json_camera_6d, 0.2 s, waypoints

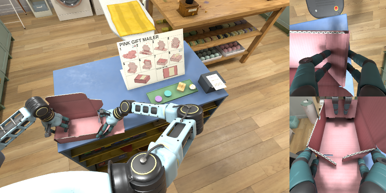R -242 155 853, -76 48 45, -20 -82 54, 112, tips 18 -67 131, 19 81 122, -19 62 133, -19 -59 133. L -440 164 818, -2 55 83, -98 13 -11, 33, tips 19 25 131, 19 -24 131, -19 -25 131, -19 26 131. Base. Camera 1627, 2 -56 -83
{"right": {"position": [-0.242, 0.155, 0.853], "rotation": [-0.623, -0.315, -0.716, -0.203, -0.819, 0.536], "gripper": 0.112, "thumb": [0.018, -0.067, 0.131], "index": [0.019, 0.081, 0.122], "middle": [-0.019, 0.062, 0.133], "ring": [-0.019, -0.059, 0.133]}, "left": {"position": [-0.440, 0.164, 0.818], "rotation": [0.173, 0.823, -0.541, -0.985, 0.133, -0.113], "gripper": 0.033, "thumb": [0.019, 0.025, 0.131], "index": [0.019, -0.024, 0.131], "middle": [-0.019, -0.025, 0.131], "ring": [-0.019, 0.026, 0.131]}, "base": [0.000, 0.000, 0.000]}

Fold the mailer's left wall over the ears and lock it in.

{"right": {"position": [-0.243, 0.159, 0.857], "rotation": [-0.627, -0.316, -0.712, -0.203, -0.816, 0.541], "gripper": 0.112, "thumb": [0.018, -0.061, 0.132], "index": [0.019, 0.075, 0.125], "middle": [-0.019, 0.060, 0.133], "ring": [-0.019, -0.061, 0.133]}, "left": {"position": [-0.440, 0.175, 0.834], "rotation": [0.172, 0.820, -0.546, -0.985, 0.130, -0.114], "gripper": 0.034, "thumb": [0.019, 0.025, 0.131], "index": [0.019, -0.026, 0.131], "middle": [-0.019, -0.025, 0.131], "ring": [-0.019, 0.024, 0.131]}, "base": [0.000, 0.000, 0.000]}
